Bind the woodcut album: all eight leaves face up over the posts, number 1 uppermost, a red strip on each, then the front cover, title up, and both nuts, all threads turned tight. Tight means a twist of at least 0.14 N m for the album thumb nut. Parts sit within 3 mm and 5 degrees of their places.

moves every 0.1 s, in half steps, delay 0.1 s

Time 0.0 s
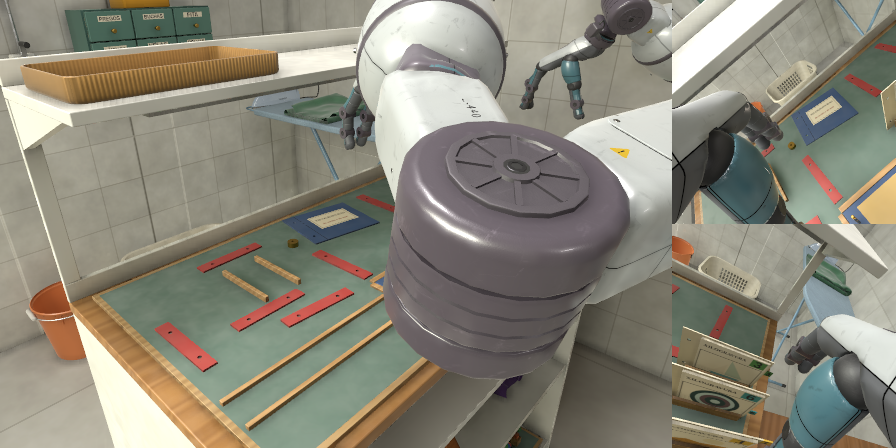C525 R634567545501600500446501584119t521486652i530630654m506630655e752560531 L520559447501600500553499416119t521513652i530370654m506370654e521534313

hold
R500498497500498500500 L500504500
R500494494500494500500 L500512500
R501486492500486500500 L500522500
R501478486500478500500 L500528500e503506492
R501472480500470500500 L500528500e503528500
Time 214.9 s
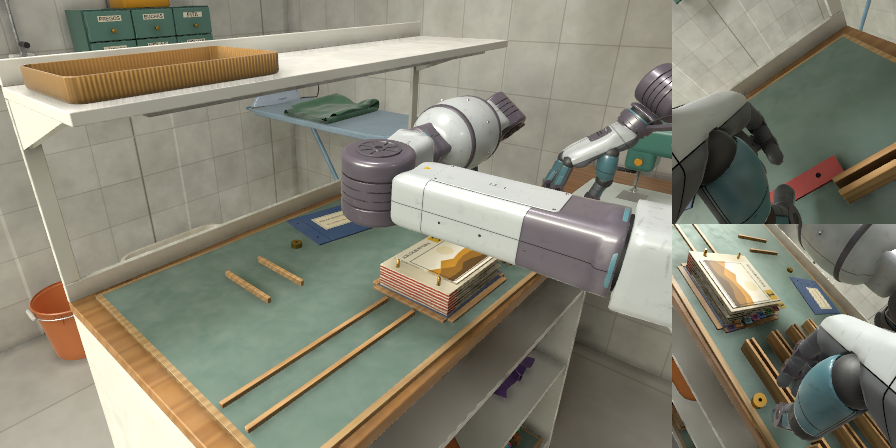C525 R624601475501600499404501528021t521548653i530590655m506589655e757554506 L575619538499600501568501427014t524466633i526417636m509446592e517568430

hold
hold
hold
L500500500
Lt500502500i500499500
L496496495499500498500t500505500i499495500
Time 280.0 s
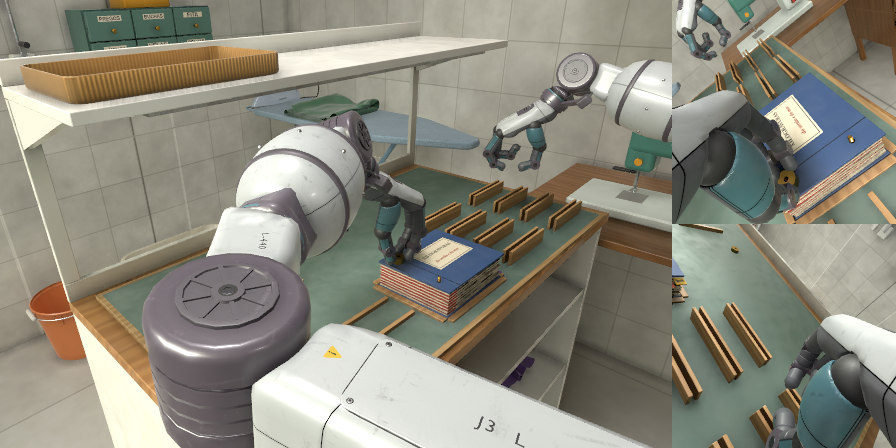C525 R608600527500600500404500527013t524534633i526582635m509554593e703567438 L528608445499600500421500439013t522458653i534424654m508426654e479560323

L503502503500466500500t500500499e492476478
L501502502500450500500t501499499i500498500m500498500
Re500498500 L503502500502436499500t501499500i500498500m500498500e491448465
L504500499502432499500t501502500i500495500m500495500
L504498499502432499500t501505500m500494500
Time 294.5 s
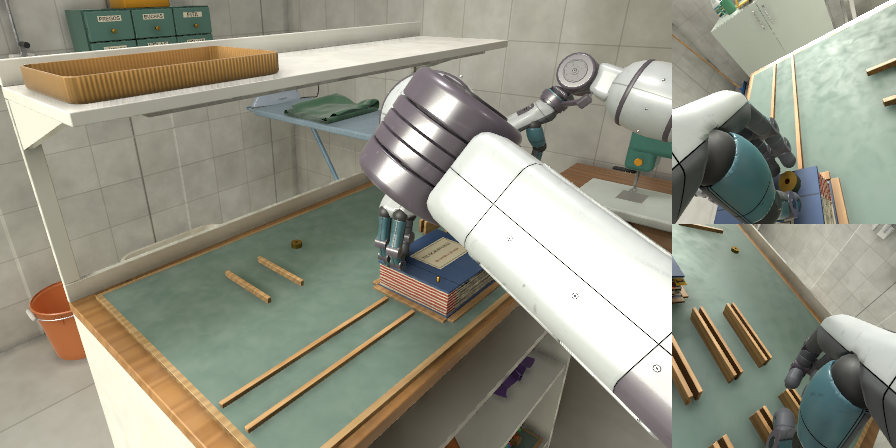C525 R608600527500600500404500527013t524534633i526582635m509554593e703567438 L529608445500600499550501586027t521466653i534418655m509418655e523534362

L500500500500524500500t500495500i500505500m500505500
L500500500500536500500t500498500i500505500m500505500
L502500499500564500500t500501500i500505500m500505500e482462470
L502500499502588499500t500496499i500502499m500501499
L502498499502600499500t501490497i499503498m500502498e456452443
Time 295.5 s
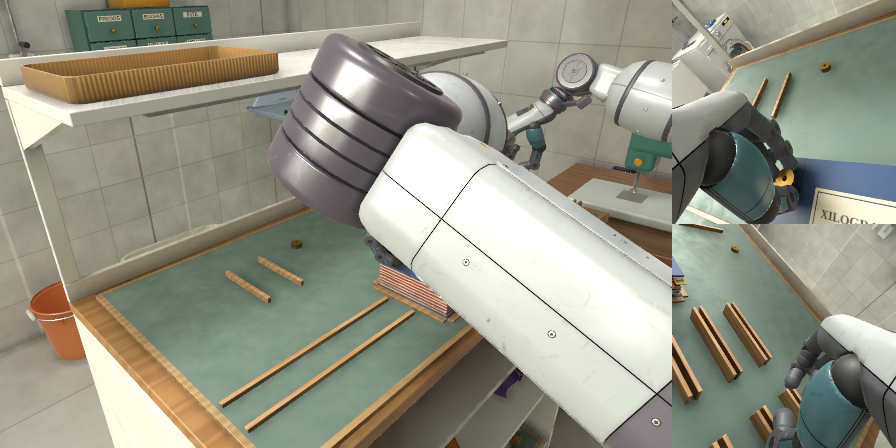C525 R608600527500600500404500527013t524534633i526582635m509554593e703567438 L529609445499600499596500473014t521459652i534424654m508426653e505525342

L500496500502602499500e425516414
L498496501502600499500
L498496501503594497500e438536429
L498496501503588497500
L500496503503582497500e459538453
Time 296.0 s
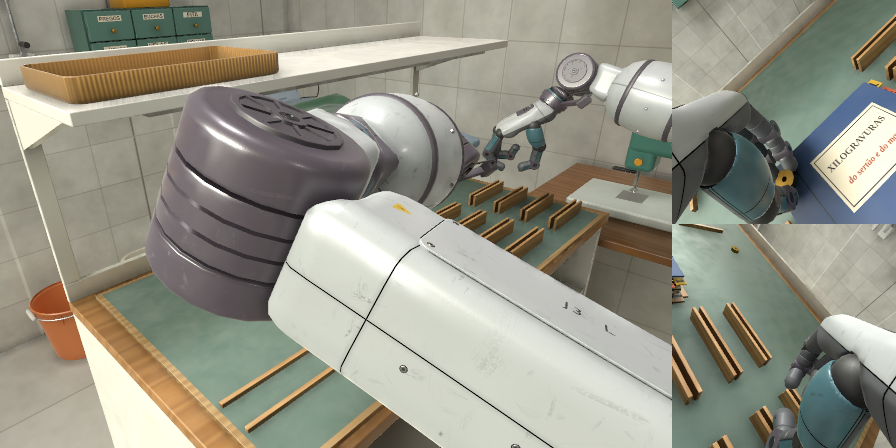C525 R608600527500600500404500527013t524534633i526582635m509554593e703567438 L528609445498600499539500408014t521459653i534424654m508426653e487530322

L500496503502572496500
L500498503500566497500
L500498503500566497500
L500498503500566497500e479582503
L500498503500566497500
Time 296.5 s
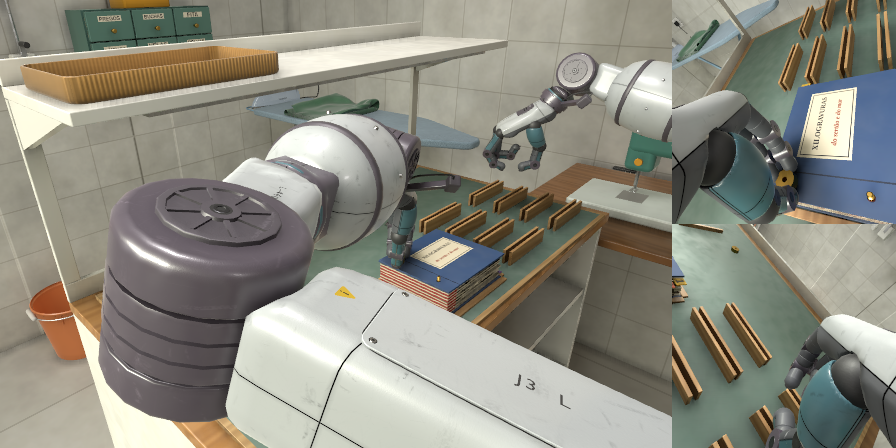C525 R608600527500600500404500527013t524534633i526582635m509554593e703567438 L528609445499600500475500403014t521460653i533425654m508426653e479542315

L500500503499568498500
L501498504500572500500
L501498504499574498500m500504499
L503498503499552498500
L501498502499522498500
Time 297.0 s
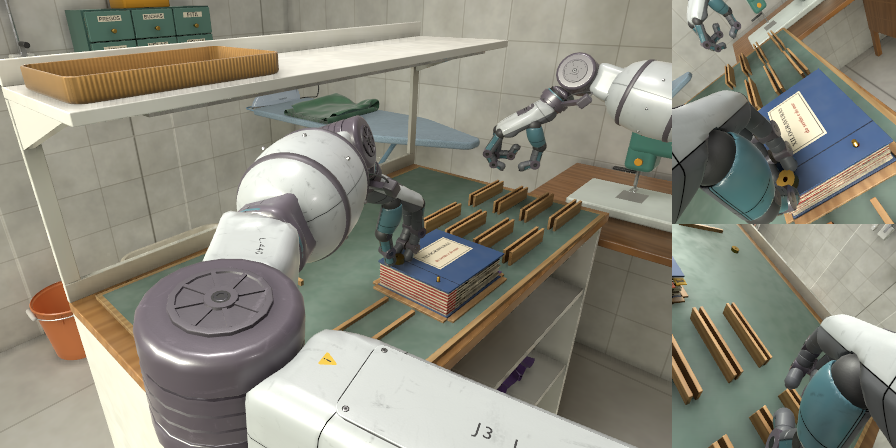C525 R608600527500600500404500527013t524534633i526582635m509554593e703567438 L528609446500600501422500437014t522460653i534425654m508427653e478561322

hold
L501498502497500500500
hold
Lt500488497i499507498m500502499
L503498500500496500500t500495499i499503499m500501500e500492500
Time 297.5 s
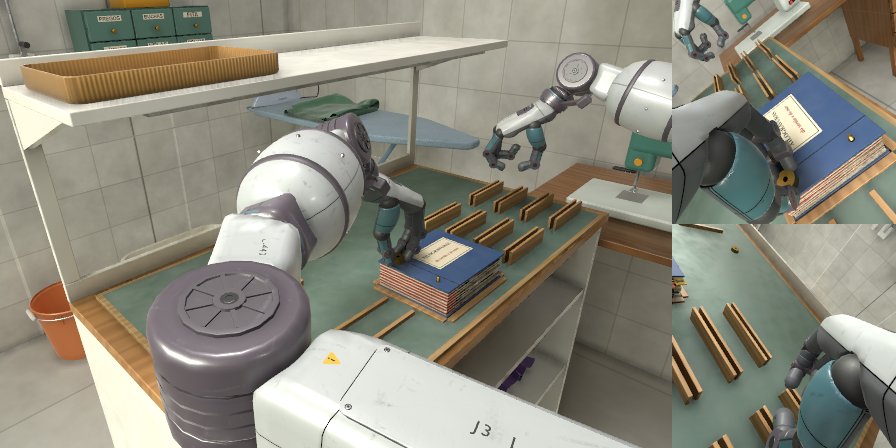C525 R608600527500600500404500527013t524534633i526582635m509554593e703567438 L528609446500600500419500441014t522460653i534424654m508427653e479563324

L503498500500492500500t500501500i500499500m500499500e499484496
L503498500499482498500
L503496500499470498500i500499500m500499500
L503496500500452500500t501500500i500499500m500499500
Re500502500 L502496499500438500500t501501500i500497500m500497500e490450464
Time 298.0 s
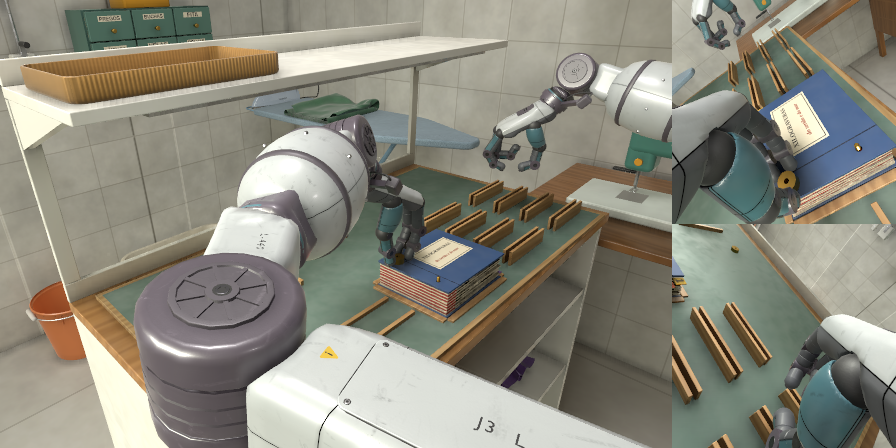C525 R608600527500600500404500527013t524534633i526582635m509554593e703567438 L529609446500600500431500428018t521463653i534423654m508426653e478559322

L503496497500432500500t501503499i500495500m500495500
L503496497500430500500t501503499i500496500m500496500
L502500499500430500500e508436485
L502500499501432502500t500501500m500498500e510454496
L502500499501428502500t499500501m500497501e505496509
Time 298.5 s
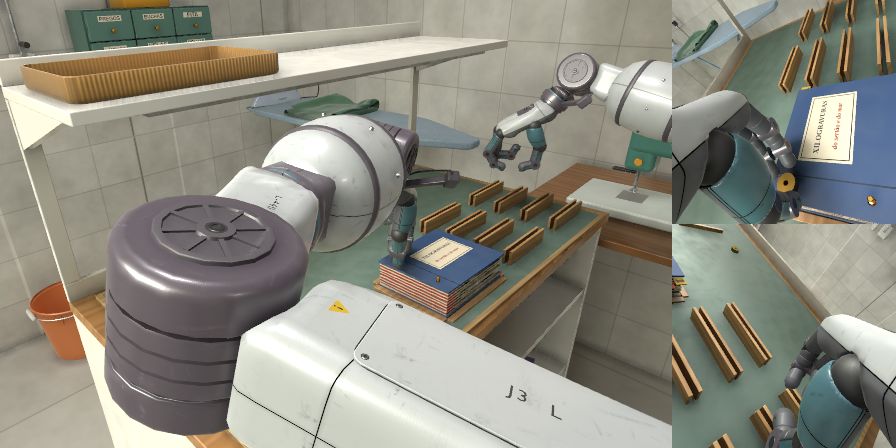C525 R608600527500600500404500527013t524534633i526582635m509554593e703567438 L529608446500600499492499400026t522466652i534418654m508421653e479543316

L499500498500424500500m501497501e504526523
L497502500500418500500
L500502500498410501500i500499500
L504500502500404503500
L506500500498400504500e558472579
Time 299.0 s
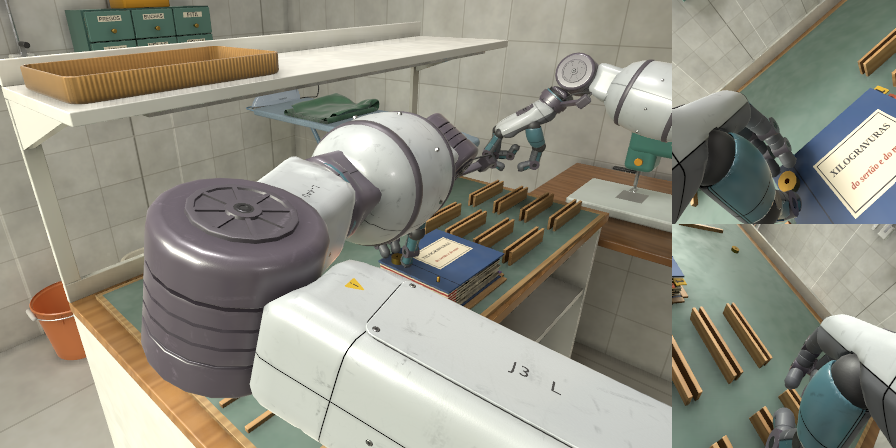C525 R608600527500600500404501527013t524534633i526582635m509554593e703567438 L529608446502600500564499423028t521466653i534418654m509418654e484543326

L503502500497398503500
L500500500497396503500e571488587
L500502500496396501500e579484588
L502502499494396502500e594454580
L502502499494396502500e594460574
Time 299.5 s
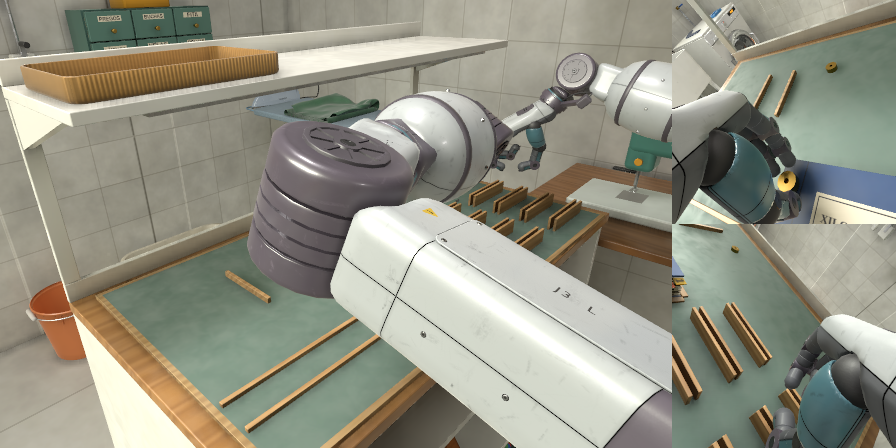C525 R608600527500600500404500527013t524534633i526582635m509554593e703567438 L529608446502600501600498497028t521466653i534417654m509418654e498540343

L503500500497398503500e590474570
L500504500496398501500e584484559
L497502500496396501500e580492555
L500502500496408501500e564506545
L503500500497448500500
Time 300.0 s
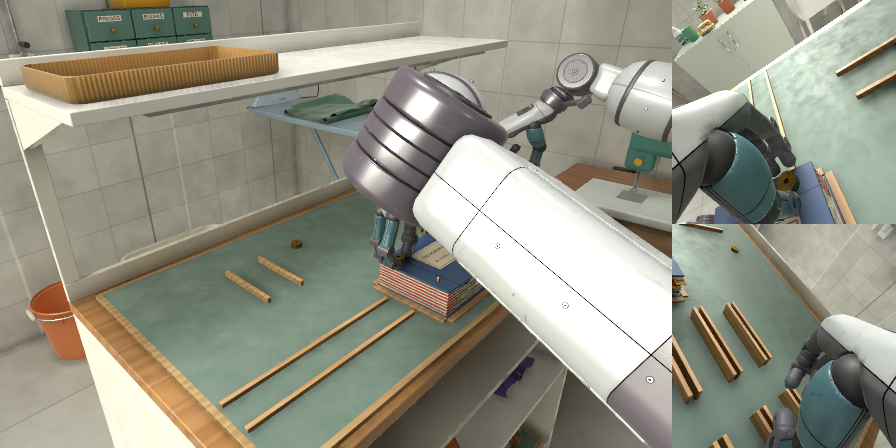C525 R608600527500600500404500527013t524534633i526582635m509554593e703567438 L528609445500600500561500579028t521466653i534417654m509418654e519533359

L502500499
L499500498499498498500
hold
hold
L501500502500506500500t500497500i500502500m500502500
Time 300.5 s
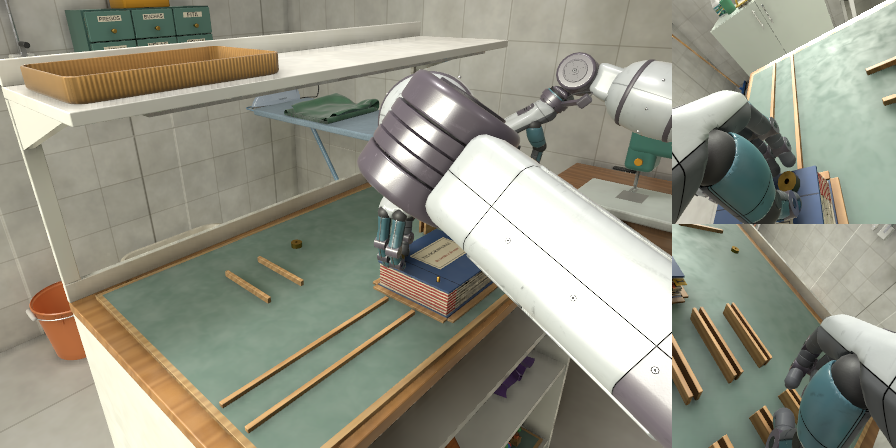C525 R608600527500600500404500527013t524534633i526582635m509554593e703567438 L529609445500600499549501587028t521466653i534417654m509418654e523535362

L500500500500514500500t500494500i500506500m500505500
L502500499500524500500i500509500e498482491
L502500499500536500500t500495500i500505500m500505500
L502498499500564500500t500501500m500505500
L500500500503588500500t500498499m499500500e466454455
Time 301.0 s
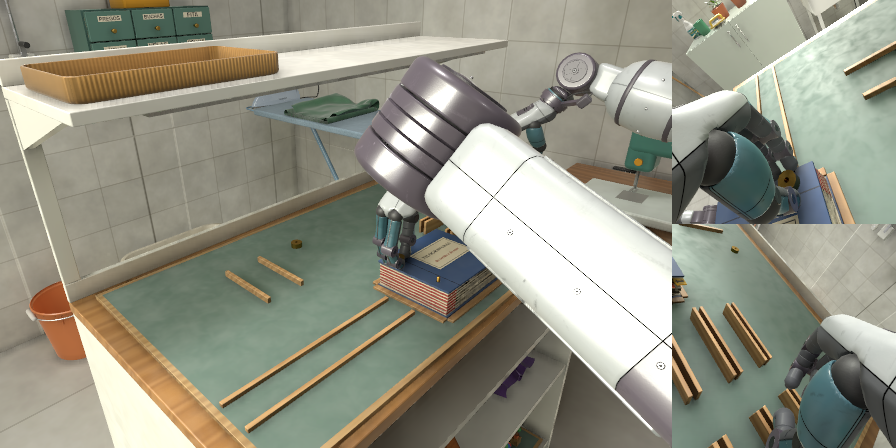C525 R608600527500600500404500527013t524534633i526582635m509554593e703567438 L529609446500600499567501574018t522462654i534423655m509424654e522531360

L500500500503600500500t500493498i499505499m500501499
L502498499502602499500t500486496i499508498m500503498e431484436
L502498499502602499500t501483495i498509497m500506497
L499498498503602500500i498510497m500507497
L500498500503602500500i498510497e423498418
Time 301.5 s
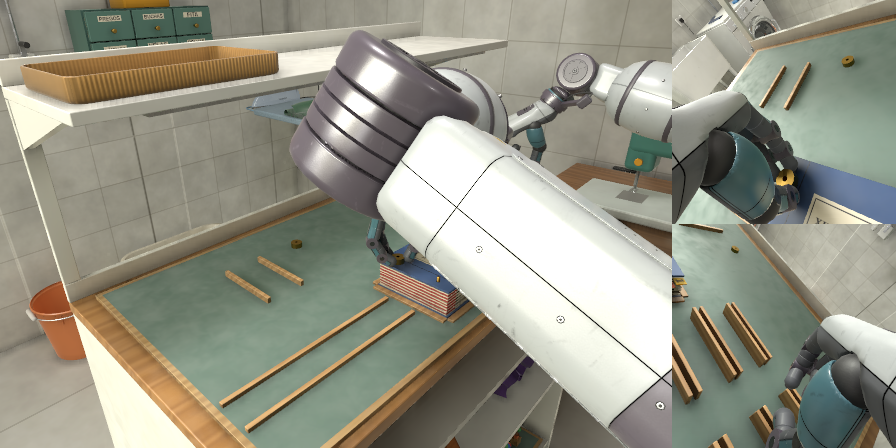C525 R608600527500600500404500527013t524534633i526582635m509554593e703567438 L529609445499600499598500483014t521459653i534424655m509425654e505524342

L500498500502602499500e423506416
L500496500503602497500
L500498500503600497500e428528417
L498498501503594497500
L500496503502586499500e450538443
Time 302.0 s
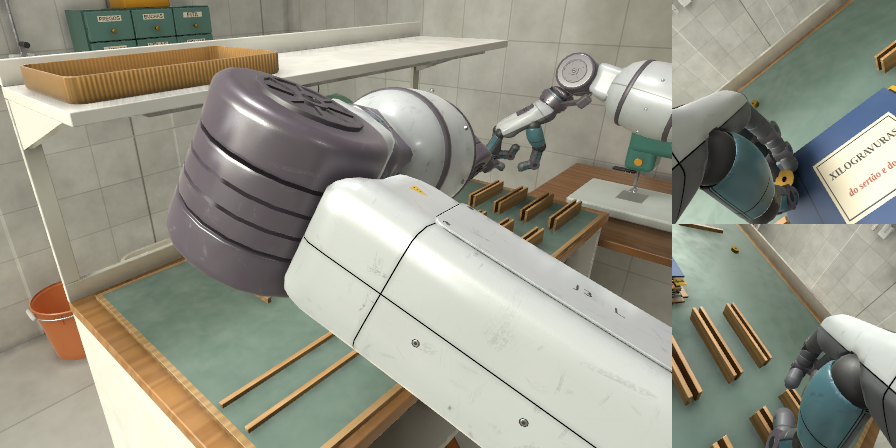C525 R608600527500600500404500527013t524534633i526582635m509554593e703567438 L529609445499600499546500411014t521459653i534425655m509425654e487530322

L500498503502578499500
L500498503500572497500e468542470
L498498501500566497500
L500498503500564497500
L498498504500566497500e479582503
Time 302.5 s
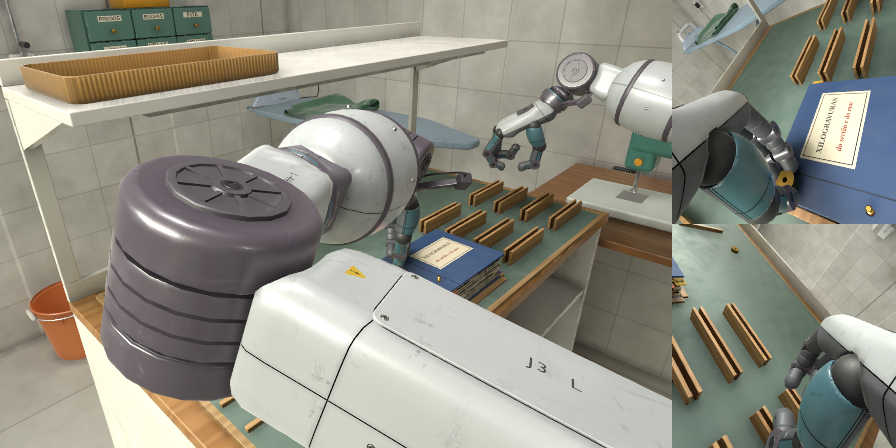C525 R608600527500600500404500527013t524534633i526582635m509554593e703567438 L528609445499600500482499402014t521460653i534426655m509426654e479541315

L498498504500566497500
L497502503499566498500
L500498503500572500500
L500500503499576498500
L500500503499556498500
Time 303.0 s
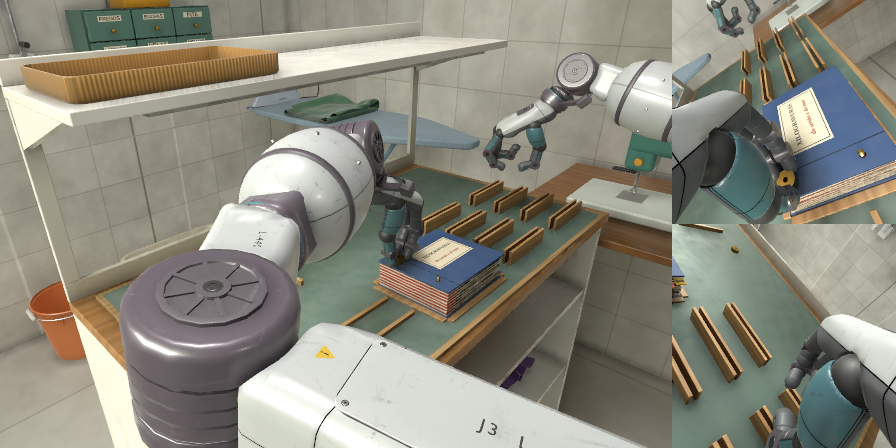C525 R608600527500600500404500527013t524534633i526582635m509554593e703567438 L528609446499600501427500432014t522460653i534425655m509426653e478560322

hold
L503500500497506500500e506494510
hold
L501500502m499504498
Lt501487497i499507498m499503499
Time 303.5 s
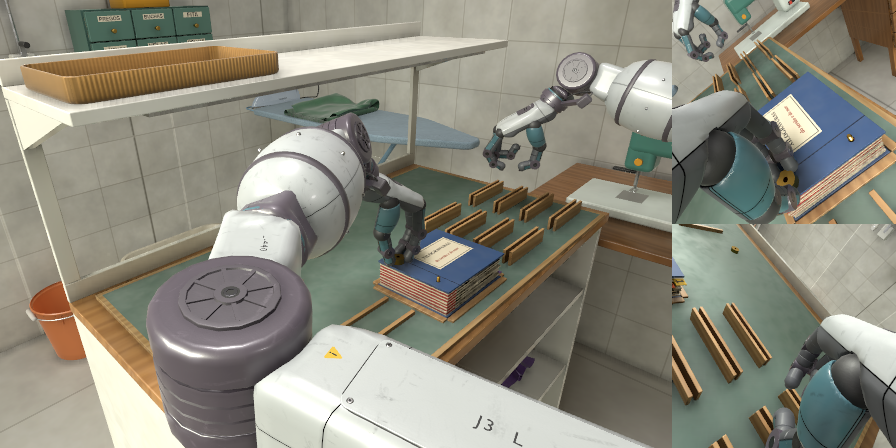C525 R608600527500600500404500527013t524534633i526582635m509554593e703567438 L528609446500600500419500441014t522460653i534425655m509427653e480561324

L501498502500496500500t500494499i499503499m500501500
L501498502500492500500t500501500i499500500m501500500
L503498500500482500500i500499500m501499500
L503498500499470498500i500499500
L502498499499454498500t500500499i500499500m500498500
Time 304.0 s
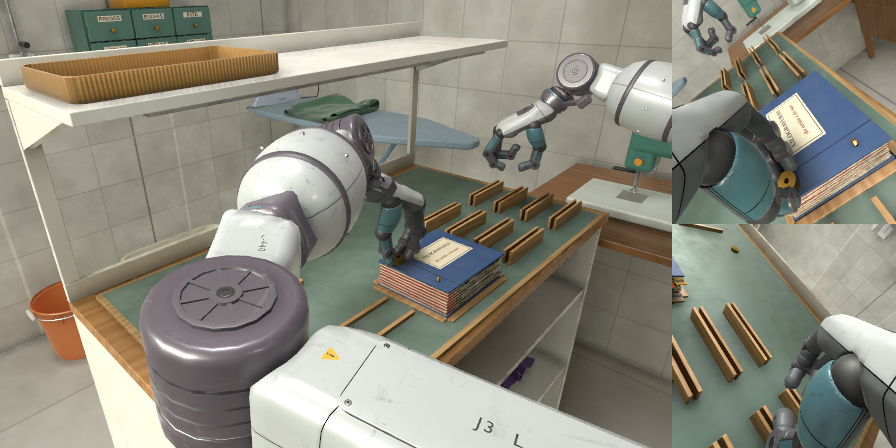C525 R608600527500600500404500527013t524534633i526582635m509554593e703567438 L529609446500600501425500434017t522463654i534424655m509426654e479561323

Re500502500 L502496499500440500500t501500500i500498500m500497500e491448465
L503496497500432500500t501504500i500494500m500494500
L503496497500430500500t501505500i500494500m500494501
L502500499500430500500e508436485
L502500499500432500500t499501500i500499500e512446495
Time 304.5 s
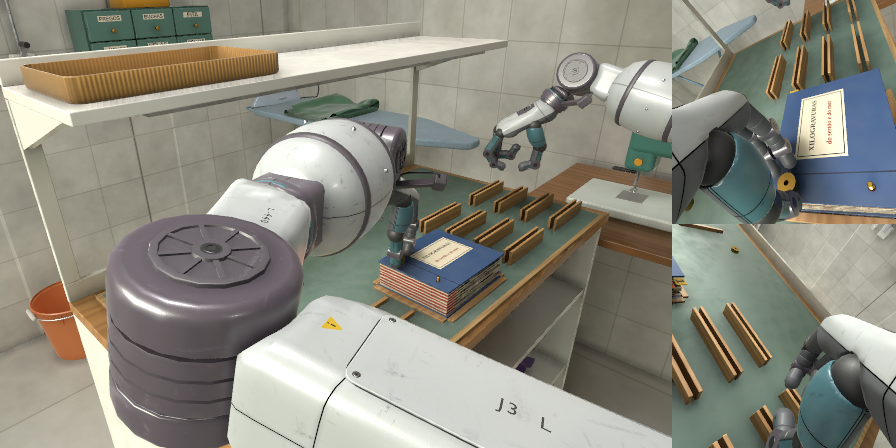C525 R608600527500600500404500527013t524534633i526582635m509554593e703567438 L529608446500600499473499404028t522467653i534418655m509420654e477548316

L502500499500428500500t499499500m500499500e505492506
L500500497501424502500e503528521
L499502498501418502500
L501498502498410501500
L503502500498404501500
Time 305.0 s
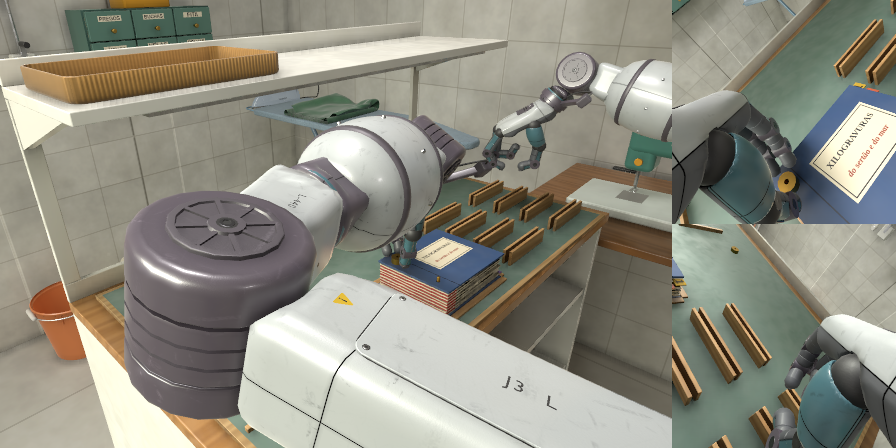C525 R608600527500600500404500527013t524534633i526582635m509554593e703567438 L528608445501600500541500409028t521467653i534418655m509418654e480545319

L504502502497400503500e558472579
L501502502497398503500
L500500500497396503500e572486588
L502500499497396503500e577484584
L502502499495398504500e591458580
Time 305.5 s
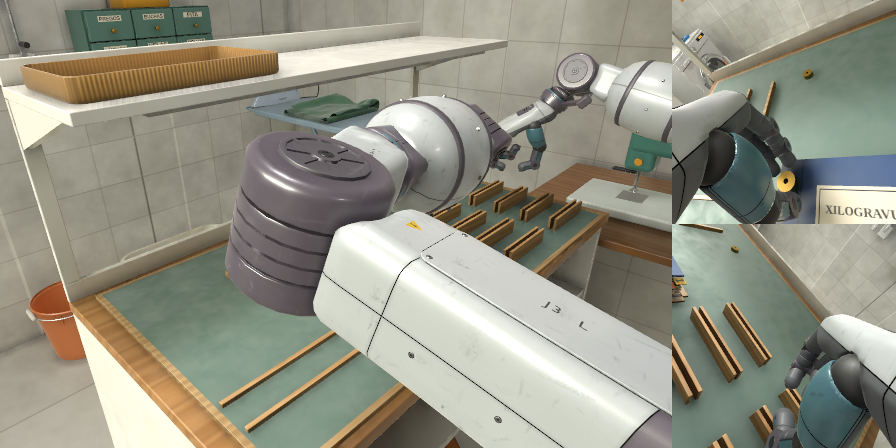C525 R608600527500600500404500527013t524534633i526582635m509554593e703567438 L529608446501600501599499486028t521467653i534418655m509418654e497540342

L503502500494396502500e594460574
L503500500496396501500e590474570
L500502500496396501500e584488562
L499502498496396501500e580490555
L500502500496406501500e568502547
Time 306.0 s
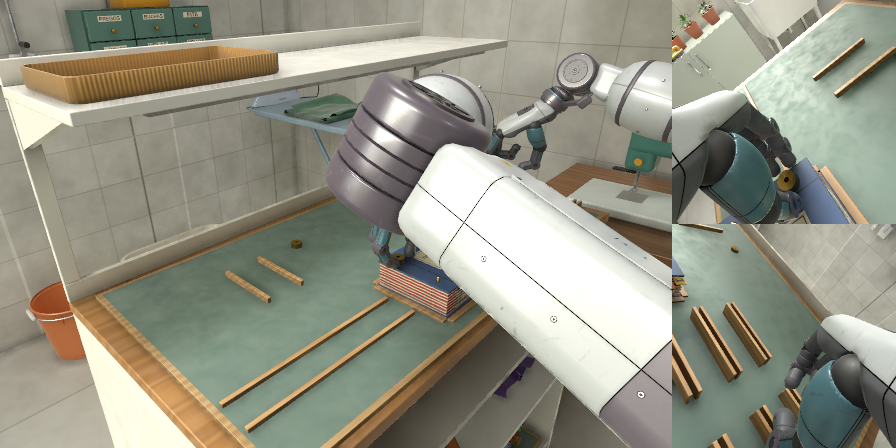C525 R608600527500600500404500527013t524534633i526582635m509554593e703567438 L529609446500600500576499565028t521467653i534418655m509418654e515534356

L500500500497444500500
L502500499497480500500
hold
hold
L500500500500506500500t500498500i500503500m500502500
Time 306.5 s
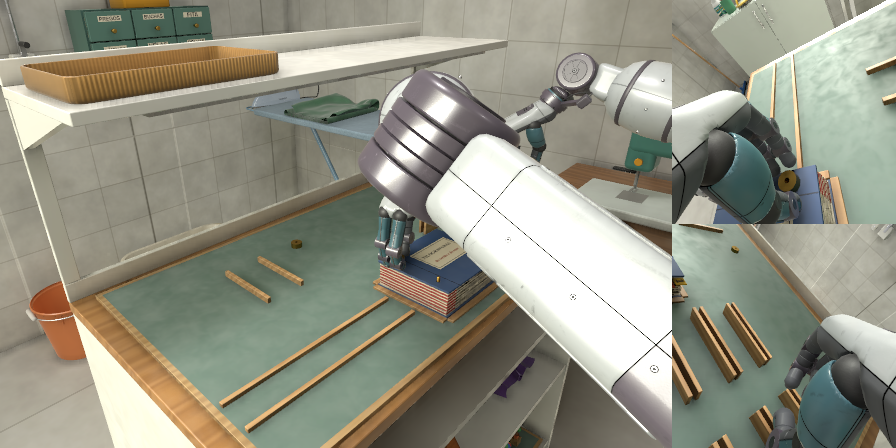C525 R608600527500600500404500527013t524534633i526582635m509554593e703567438 L529608445500600499549501587028t521467653i534418655m509418654e523534362

L500502500500514500500t500494500i500506500m500505500e500486494
L499500498500524500500t500491500i500506500
L500498500500538500500t500495500i500507500m500505500
L500500500500564500500t500501500m500505500
L502500499500588500500t500501499i500502499m500505500e467456457
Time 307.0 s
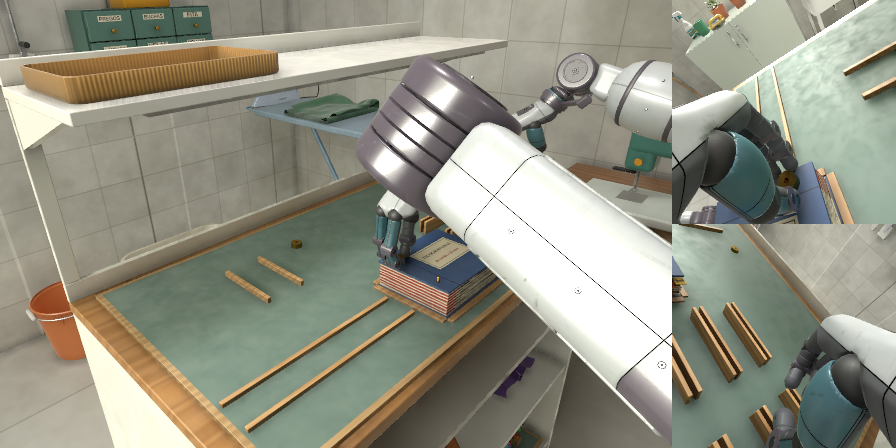C525 R608600527500600500404500527013t524534633i526582635m509554593e703567438 L529609446500600499568501574017t522462654i534424656m509424654e522531360

L502500499502600499500t500492498i499504498m499501499
L503500497502602499500t501485496i499506497m499502498e432482437
L502498499503602500500t501480495i498509497m499504497
L500498500503602500500t501483495i498511497
L500498500503602497500
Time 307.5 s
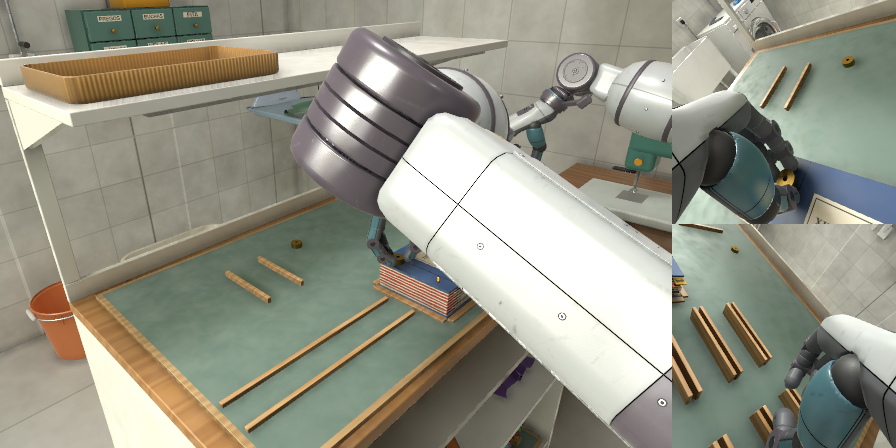C525 R608600527500600500404500527013t524534633i526582635m509554593e703567438 L529609445499600499600501492013t521459653i534424655m508426653e509524346

L500498500503602497500t502485496e423508416
L498498501503602497500
L500498500502600499500e430528420
L498498501502594499500
L500498503502586496500e450536443
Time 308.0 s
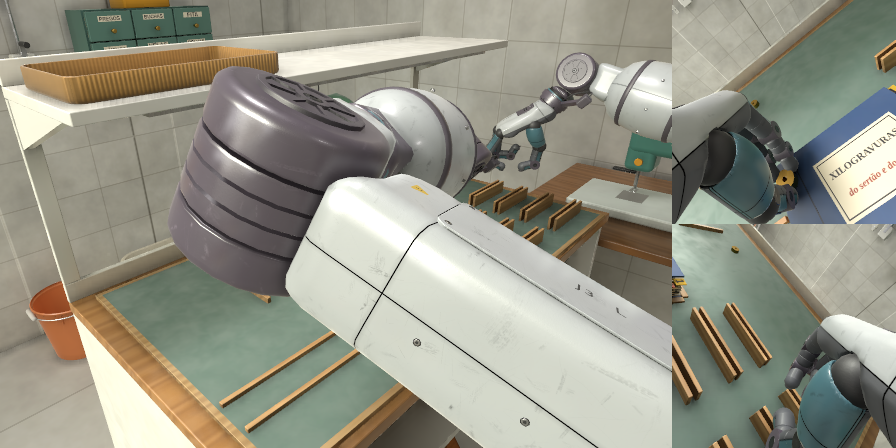C525 R608600527500600500404500527013t524534633i526582635m509554593e703567438 L529609445498600499546500411013t520459653i534425655m508425653e487530322

L500498503502578496500
L500498503502572499500
L500500503502566499500
L500498503500564497500t505484495
L500498503500566497500e477580498
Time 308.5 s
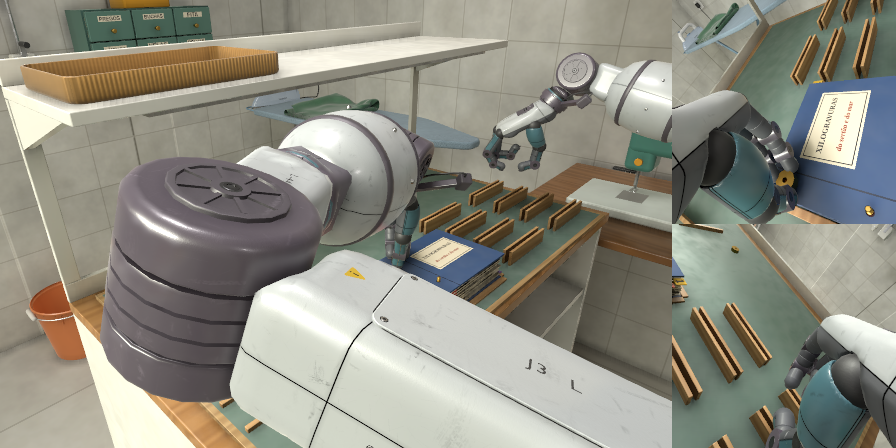C525 R608600527500600500404500527013t524534633i526582635m509554593e703567438 L528609445499600500482499402013t520459653i534426655m508426653e479541315

L500500503502566499500
L500502503499568498500
L500500503497572500500
L501500504499576498500
L501500504499556498500
